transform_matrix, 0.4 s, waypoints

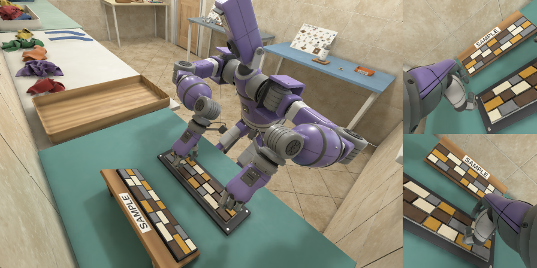R 538 205 50, -9 -1 -100, 99 14 -9, 15, tips 18 25 107, 18 68 108, 7 43 74, -10 40 66. L 525 437 112, 1 0 -100, -99 -11 -1, 15, tips 17 -26 107, 17 -68 107, 7 -43 74, -10 -41 66. Base. Camera 805 610 605, -47 -60 -64, -83 55 10
right matrix: -0.141 0.986 -0.086 0.538 0.990 0.140 -0.012 0.205 0.000 -0.087 -0.996 0.050; gripper: 0.015; thumb: 0.018 0.025 0.107; index: 0.018 0.068 0.108; middle: 0.007 0.043 0.074; ring: -0.010 0.040 0.066
left matrix: 0.114 -0.993 0.008 0.525 -0.993 -0.114 -0.001 0.437 0.002 -0.008 -1.000 0.112; gripper: 0.015; thumb: 0.017 -0.026 0.107; index: 0.017 -0.068 0.107; middle: 0.007 -0.043 0.074; ring: -0.010 -0.041 0.066
base: 0.000 0.000 0.000

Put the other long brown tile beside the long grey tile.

right matrix: -0.234 0.971 -0.046 0.489 0.972 0.234 -0.013 0.152 -0.002 -0.048 -0.999 0.102; gripper: 0.020; thumb: 0.017 0.022 0.106; index: 0.017 0.071 0.107; middle: 0.007 0.043 0.073; ring: -0.010 0.040 0.065
left matrix: 0.132 -0.991 -0.001 0.479 -0.991 -0.132 -0.001 0.440 0.000 0.001 -1.000 0.158; gripper: 0.020; thumb: 0.016 -0.022 0.107; index: 0.016 -0.071 0.107; ring: -0.010 -0.041 0.065
